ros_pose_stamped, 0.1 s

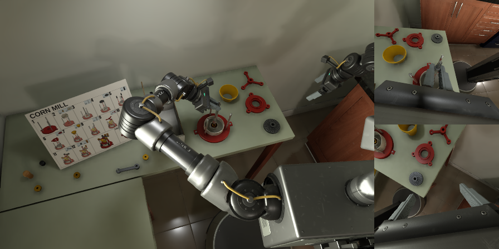R 584 -200 233, 20 28 -94, 81 -58 0, 110. L 532 243 201, -4 -76 -65, -100 5 -1, 12. Base. Camera -82 440 1128, 49 -5 -87, -7 -100 2
right_pose: {position: {x: 0.5841, y: -0.1997, z: 0.2327}, orientation: {x: -0.876, y: -0.450, z: -0.154, w: 0.080}}
right_gripper: {position: 0.1100}
left_pose: {position: {x: 0.5317, y: 0.2429, z: 0.2013}, orientation: {x: 0.623, y: -0.659, z: 0.291, w: 0.303}}
left_gripper: {position: 0.0120}
base: {forward: 0.0000, left: 0.0000, turn_left: 0.000}

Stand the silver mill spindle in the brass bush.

right_pose: {position: {x: 0.5837, y: -0.1999, z: 0.2329}, orientation: {x: -0.876, y: -0.450, z: -0.154, w: 0.080}}
left_pose: {position: {x: 0.5319, y: 0.2430, z: 0.1971}, orientation: {x: 0.623, y: -0.659, z: 0.292, w: 0.303}}
left_gripper: {position: 0.0000}
base: {forward: -0.0001, left: 0.0000, turn_left: 0.000}
